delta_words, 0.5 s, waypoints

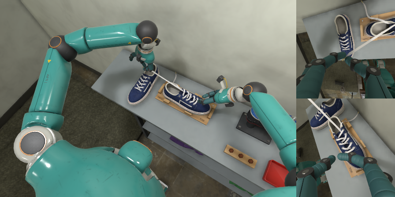R 184 754 344, -49 81 31, 81 29 51, 30, tips 0 -32 145, 12 -8 133, -12 37 146. L -89 659 469, -17 98 11, 69 20 -70, 30, tips 0 7 144, 12 -7 146, -12 -72 147. Base. Camera 1693, -9 90 42, 99 10 0

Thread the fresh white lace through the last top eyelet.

R left 1 away 1 ccw 1 close 1t500500500i500500500m500501500 L left 3 up 2 tipright 1 close 1t500499500i500501500m500500500 B500500500
